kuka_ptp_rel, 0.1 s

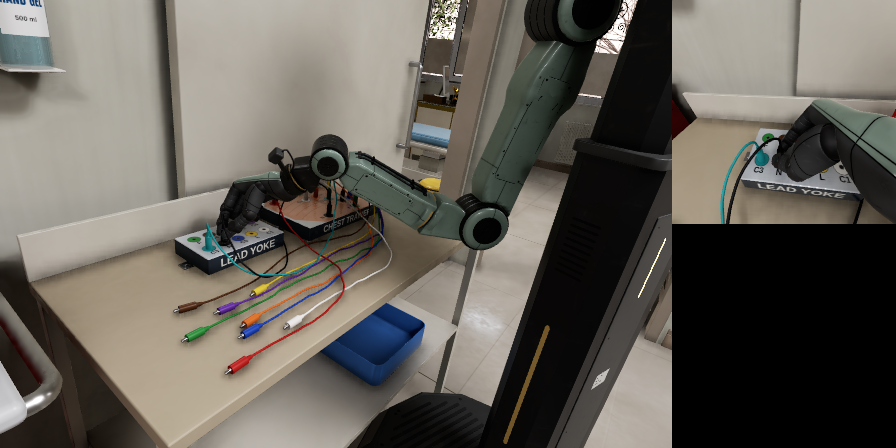R joints -63 4 111 -14 -67 66, 361 515 63, -7 58 -81, 99 15 2, 0, tips 23 45 147, 22 70 149, 9 54 76, -14 51 68. Torso joints 608. Base. Camera -378 748 424, 76 -51 -40, -52 -85 9

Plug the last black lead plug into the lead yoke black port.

PTP_REL {A1 -0.17, A2 0.10, A3 -0.18, A4 -0.14, A5 0.03, A6 0.17}
SET_thumb({thumb_x 0.2, thumb_y 3.4, thumb_z -2.2})
SET_index({index_x 0.9, index_y -4.6, index_z -3.4})
